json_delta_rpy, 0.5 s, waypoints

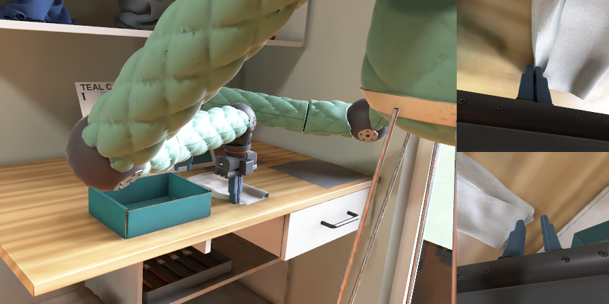R 819 -210 844, -1 0 -100, 74 67 -1, 25. L 602 -193 813, 0 -5 -100, -5 -100 5, 2. Base. Camera -83 670 1221, 62 -74 -25, -75 -65 7

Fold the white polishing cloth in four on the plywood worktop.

{"right": {"position": {"x": 0.7, "y": 0.1, "z": -8.2}, "rotation": {"roll": 0.2, "pitch": -0.3, "yaw": -18.1}, "grip": 0.20}, "left": {"position": {"x": 0.1, "y": 0.0, "z": -0.6}, "grip": 0.00}}
